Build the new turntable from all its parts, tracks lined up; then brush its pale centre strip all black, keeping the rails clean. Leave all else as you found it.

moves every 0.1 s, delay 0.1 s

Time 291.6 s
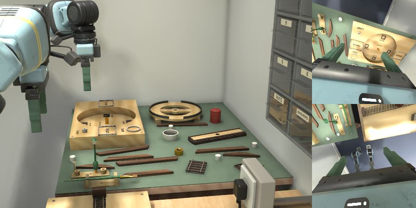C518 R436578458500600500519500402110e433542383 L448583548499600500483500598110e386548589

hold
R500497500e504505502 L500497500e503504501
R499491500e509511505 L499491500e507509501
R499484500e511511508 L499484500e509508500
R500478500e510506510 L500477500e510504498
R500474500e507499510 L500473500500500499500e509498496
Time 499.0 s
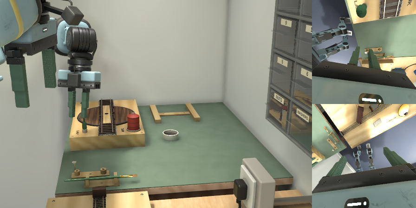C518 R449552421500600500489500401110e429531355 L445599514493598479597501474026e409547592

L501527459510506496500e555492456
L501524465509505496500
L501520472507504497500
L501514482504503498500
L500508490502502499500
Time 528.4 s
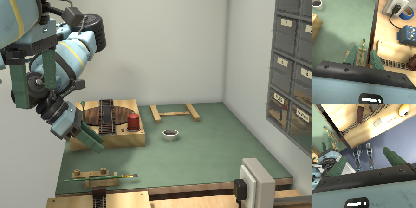C518 R449552421500600500489500401110e429532355 L467603479570570511514501401040e452541543

hold
hold
hold
hold
hold
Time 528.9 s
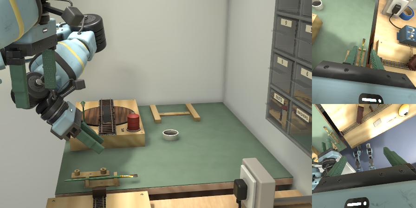C518 R449552421500600500489500401110e429532355 L467603479570570511514501401040e452541543

hold
hold
hold
hold
hold
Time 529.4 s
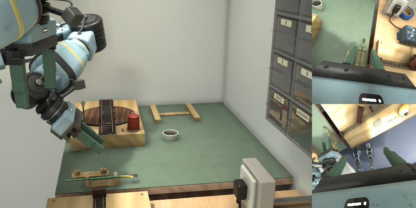C518 R449552421500600500489500401110e429532355 L467603479570570511514501401040e452541543

done
